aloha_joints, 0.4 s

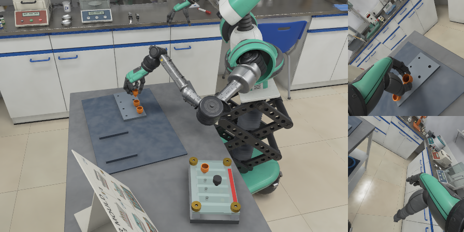R joints 16 79 38 137 86 -99 40, 390 -309 206, 0 0 -100, 100 0 0, 96, tips 15 -12 123, 21 106 124, 4 106 125, -13 107 122, -28 104 102. L joints 70 49 -44 111 45 -93 51, 581 212 82, 0 0 -100, -99 -15 0, 20, tips 15 -29 124, 24 -64 126, 6 -64 125, -10 -40 59, -19 -36 58. Torso joints 162. Base. Camera 398 1369 844, 0 -79 -61, -100 -2 3
[1.229, 0.847, -0.771, 1.941, 0.777, -1.628, 0.894, 0.20, 0.015, -0.029, 0.124, 0.024, -0.064, 0.126, 0.006, -0.064, 0.125, -0.010, -0.040, 0.059, -0.019, -0.036, 0.058, 0.272, 1.380, 0.669, 2.395, 1.502, -1.721, 0.705, 1.00, 0.015, -0.012, 0.123, 0.021, 0.106, 0.124, 0.004, 0.106, 0.125, -0.013, 0.107, 0.122, -0.028, 0.104, 0.102, 0.162, 0.000, 0.000, 0.000]

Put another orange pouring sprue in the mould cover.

[1.086, 1.175, -0.576, 2.110, 0.969, -1.582, 0.897, 0.04, 0.016, -0.040, 0.121, 0.023, -0.056, 0.124, 0.005, -0.059, 0.124, -0.010, -0.040, 0.058, -0.018, -0.036, 0.058, 0.273, 1.381, 0.669, 2.394, 1.503, -1.722, 0.705, 1.00, 0.015, -0.012, 0.123, 0.021, 0.106, 0.124, 0.004, 0.106, 0.125, -0.013, 0.107, 0.122, -0.028, 0.104, 0.102, 0.161, 0.000, 0.000, 0.000]
